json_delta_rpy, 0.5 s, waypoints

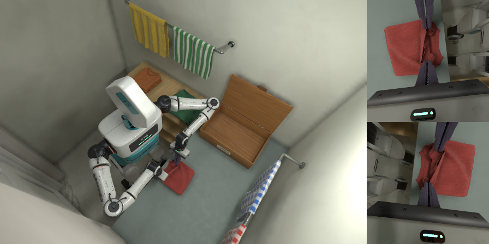R 301 -13 853, 4 22 -98, 99 14 7, 3. L 298 118 855, 10 -25 -96, -99 -14 -7, 3. Base. Camera 658 -278 2303, -33 39 -86, 71 70 5

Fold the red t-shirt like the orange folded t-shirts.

{"right": {"position": {"x": 0.8, "y": 0.3, "z": 0.3}, "rotation": {"roll": -0.3, "pitch": -0.4, "yaw": 0.0}, "grip": 0.26}, "left": {"position": {"x": 1.7, "y": 0.1, "z": 0.1}, "grip": 0.27}}
